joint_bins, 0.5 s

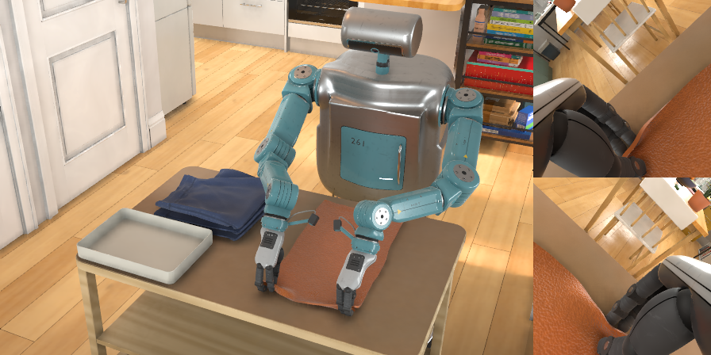R joints 77 -1 -43 47 20 -70 33, 729 -72 816, -2 0 -100, 100 0 -2, 14, tips 15 25 125, 21 52 126, 4 56 126. L joints 84 13 -66 53 41 -65 40, 730 125 817, -2 0 -100, -100 1 2, 14, tips 14 -27 125, 21 -57 126, 4 -55 126. Torso joints 198. Base. Camera 1948 481 1829, -80 -37 -47, -42 91 0

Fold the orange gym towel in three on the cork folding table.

128 128 128 129 128 128 128 0 129 133 127 128 125 127 128 124 127 128 128 128 129 128 128 128 12 128 129 128 128 133 127 128 132 128 128 128 128 128
